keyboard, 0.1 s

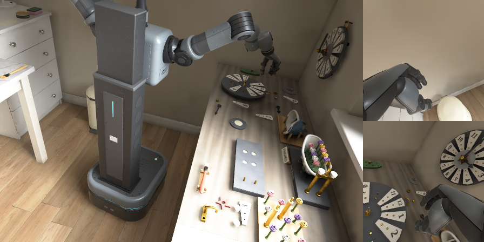R 580 579 1324, 1 100 -1, 95 -1 30, 38, tips 16 19 123, 26 74 124, 6 74 125, -13 40 67. L -422 611 1768, 0 100 0, -6 0 -100, 36, tips 17 -21 124, 26 -73 124, 6 -73 125, -13 -40 67. Base. Camera 1530, 9 60 80, 99 -15 0

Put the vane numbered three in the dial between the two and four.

R> w1 L> d4 w1 x1
